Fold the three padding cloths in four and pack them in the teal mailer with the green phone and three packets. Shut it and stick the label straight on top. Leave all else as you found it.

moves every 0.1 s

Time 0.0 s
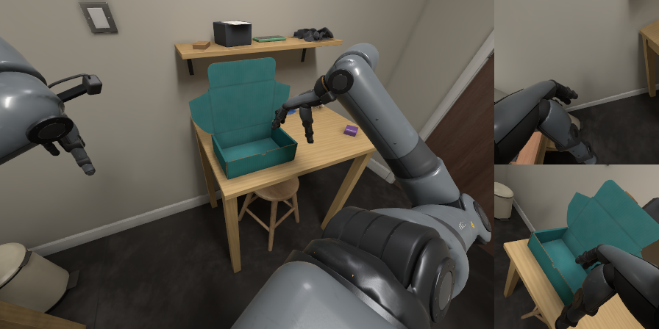C542 R533576368500600499427501568096t517487622i529606624m506607625r482607621e598582299 L412564324500600499573500432096t517513622i529394623m506393625r482393621e392544228 E453542

hold
R500498500 L500498500
R500495500e500495500 L500494500e500495500
R500489500e500489500 L500489500e500489500
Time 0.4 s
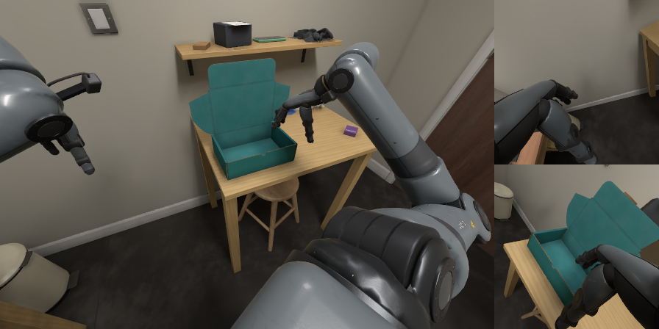C542 R533576368500600499427501568096t517487622i529606624m506607625r482607621e598582299 L412564324500600499573500432096t517513622i529394623m506393625r482393621e392545228 E453542

R500484500e500484499 L500485499e500484500
R500480499e500480499 L500481499e500480500
R500476499e500477501 L500476500e500477500
R500474500e500477503 L500474500e501476501
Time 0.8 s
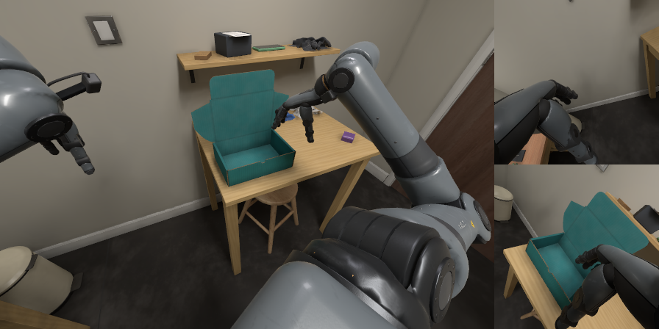C542 R533575368501600499427501568096t517487622i529606624m506607625r482607621e598583299 L412563324500600499573500432096t517513622i529394623m506393625r482393621e392545228 E453542

R500477500e500479502 L500476500e501479501
R500480500e500481501 L500479500e500481500
R500481500e500482500 L500482500e500482500
R500482500e500482500 L500483499e500482500
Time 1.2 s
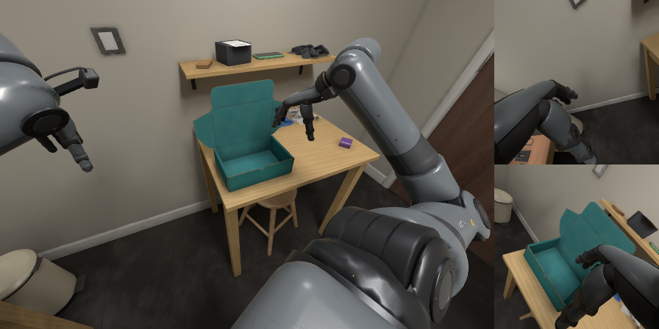C542 R533574368500600499427501568096t517487622i529606624m506607625r482607621e598582300 L412562324500600499573500432096t517513622i529394623m506393625r482393621e392544228 E453542

R500482500e500482499 L500483499e500482500
R500481499e500480499 L500480500e500480500
R500480499e500480499 L500480500e500480500
R500480500e500480500 L500480500e500480500
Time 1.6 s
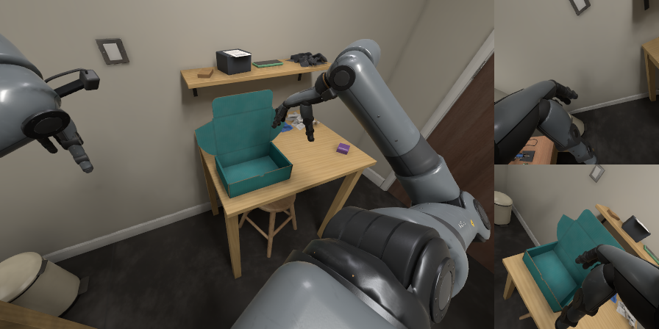C542 R533574368500600499427501568096t517487622i529606624m506607625r482607621e598582299 L412563324500600499573500432096t517513622i529394623m506393625r482393621e392545228 E453542

R500480500e500480500 L500481500e500480500
R500480500e500480500 L500480500e500480500
R500480500e500480500 L500479500e500480500
R500479500e500480500 L500479500e500480500
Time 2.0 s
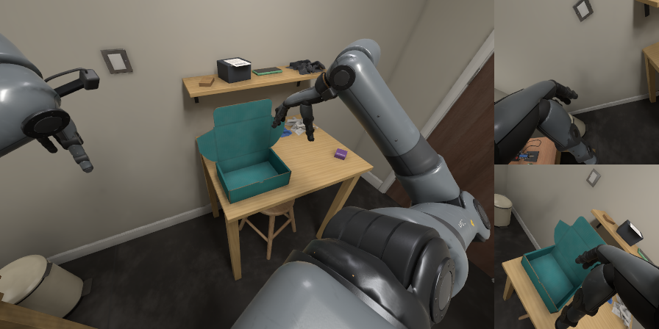C542 R533574368500600499427501568096t517487622i529606624m506607625r482607621e598582300 L412562324500600499573500432096t517513622i529394623m506393625r482393621e392545228 E453542

R500480500e500480500 L500480499e500480500
R500481500e500481499 L500481499e500481500
R500480499e500479500 L500479500e500479500
R500480499e500480500 L500480500e500479500
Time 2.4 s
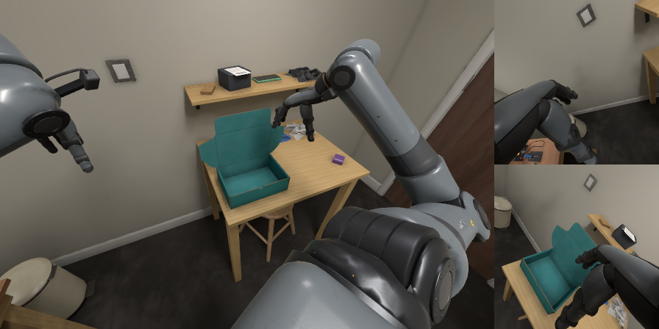C542 R533574368501600499427501568096t517487622i529606624m506607625r482607621e598582299 L412562324500600499573500432096t517513622i529394623m506393625r482393621e392545228 E453542

R500480500e500480500 L500480500e500480500
R500481500e500480500 L500481500e500481500
R500483500e500482499 L500484500e499482499
R500488500e500485497 L500489499e499485499
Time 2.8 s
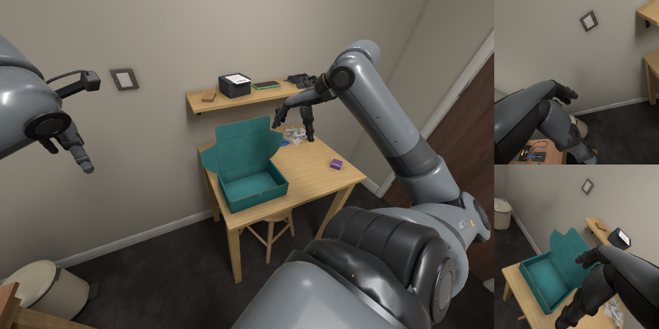C542 R533575368500600499427501568096t517487622i529606624m506607625r482607621e598582299 L412564324500600499573500432096t517513622i529394623m506393625r482393621e392545228 E453542

R500494500e500490498 L500494499
hold
hold
hold
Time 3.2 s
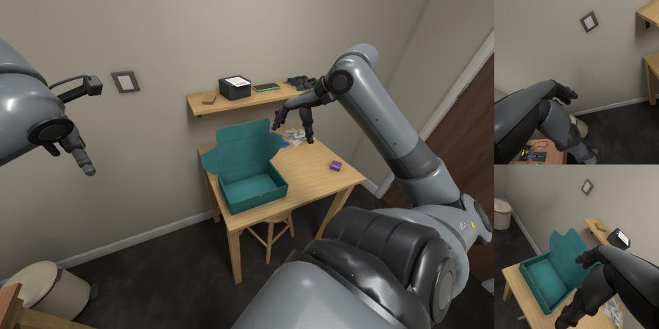C542 R533576368501600499427501568096t517487622i529606624m506607625r482607621e598582298 L412565324500600499573500432096t517513622i529394623m506393625r482393621e392545228 E453542

hold
hold
L500499500 E492499
E468497
E436494
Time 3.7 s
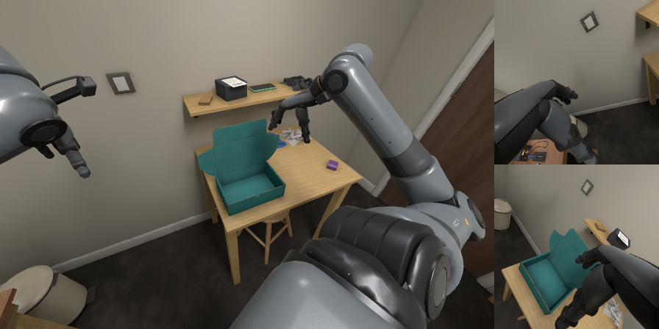C542 R528576369501600499424501565096t517487622i529606623m506607625r482607621e595582302 L408565320500600499576500434096t517513622i529394623m506393625r482393621e392545224 E451542

E405491
E387489
E387489
E406491
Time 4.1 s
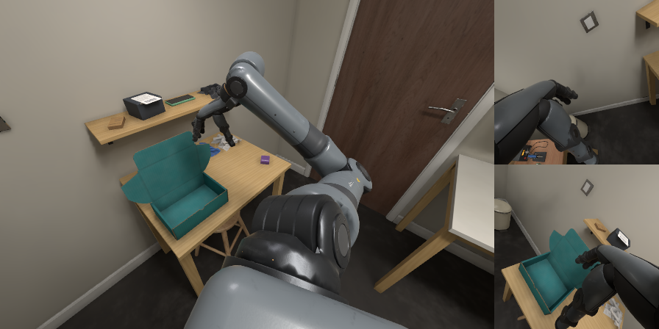C539 R465577367501600500404501527096t517487622i529606623m506607625r482607621e554583335 L377565272500600499596500472096t517513622i529394623m506393625r482393621e404545178 E426539

E440494
hold
hold
hold
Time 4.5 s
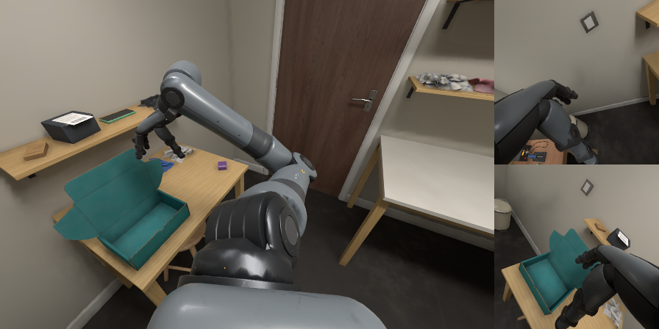C538 R437578357501600500400501507096t517487622i529606624m506607625r482607621e531583343 L371566246500600499600500493096t517513622i529394623m506393625r482393621e416546159 E414538

hold
hold
hold
R484506491500499500500 L503509481500501500500
R469512482500497500500 L506519463500502500500
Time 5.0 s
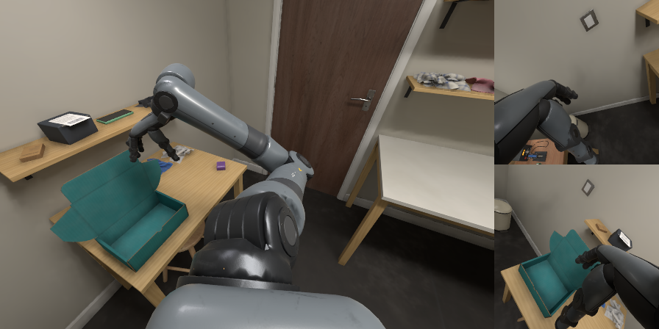C538 R434579355501600499400501506096t517487622i529606623m506607625r482607621e529583344 L371567242500600499600500492096t517513622i529394623m506393625r482393621e416547155 E414538

R463513476500496500500 L506524455500503500500
R462513475501497501500 L506523455500503500500
R463514478500497501500 L508522456500503500500
R464515480500496501500 L509522458500503500500e526508456
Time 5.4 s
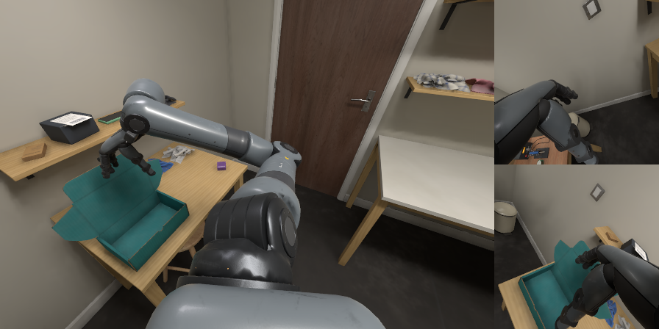C538 R416586345501600500400501500096t517487622i529606623m506607625r482607621e522578349 L375579221500600500599500487096t517513622i529394623m506393625r482393621e425555136 E414538

R464515480500496501500 L508522459500503500500
R465515477500497501500 L507523457499503499500
R473518471500497501500 L507523456500503499500
R483521465500496501500e490489504 L507522457500503500500
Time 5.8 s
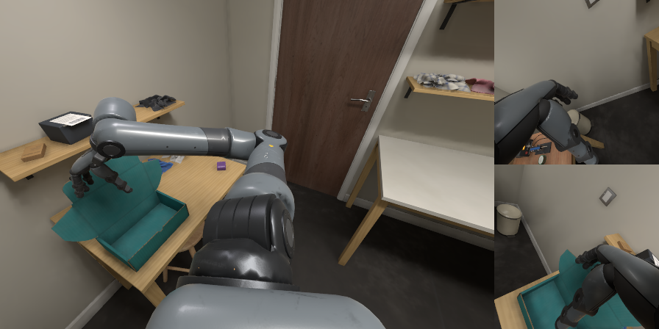C538 R404594333501600500400501494096t517487622i529606623m506607625r482607621e513570353 L379589203500600500598500483096t517513622i529394623m506393625r482393621e440557118 E414538

R489522463500496501500e490490503 L508522457500503500500
R490522463500497501500e487490503 L508522457500503500500
R489522463499497501500e484487503 L508522458500503500500
R488523462499496501500e481484503 L507522458499503500500
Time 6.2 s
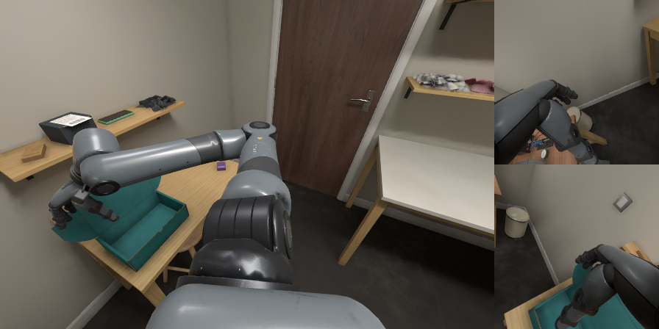C538 R399604317501600500401501489096t517487622i529606623m506607625r482607621e507565354 L382599184500600500598500478096t517513622i529394623m506393625r482393621e459552106 E414538

R488523463500496501500e477482503 L507523457499503500500
R489521466500497501500 L507523457500503500500
R494513479 L507522457500502500500
R498503492 L507520460500502500500
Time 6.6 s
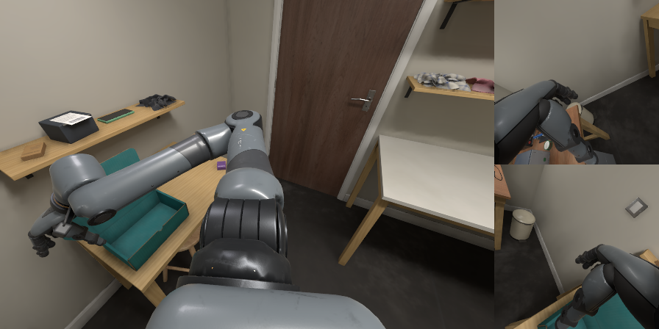C538 R395610306500600501401500486096t517487622i529606623m506607625r482607621e498558355 L385608165500600500597500474096t517513622i529394623m506393625r482393621e476539103 E414538

R501500499499499500500 L505512476
L502504492
R499501501
hold
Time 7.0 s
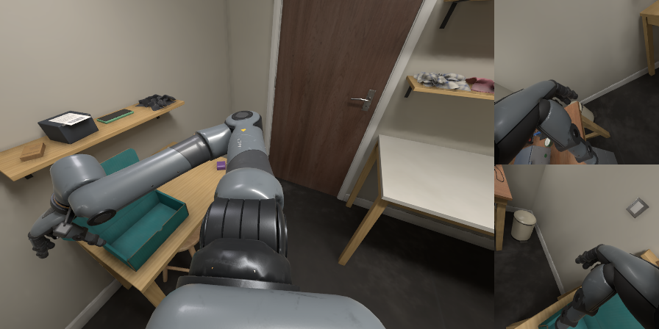C538 R395610306500600500401500485096t517487622i529606623m506607625r482607621e498558355 L386610161500600500596500473096t517513622i529394623m506393625r482393621e480534103 E414538

hold
E502500
E516500
E543498
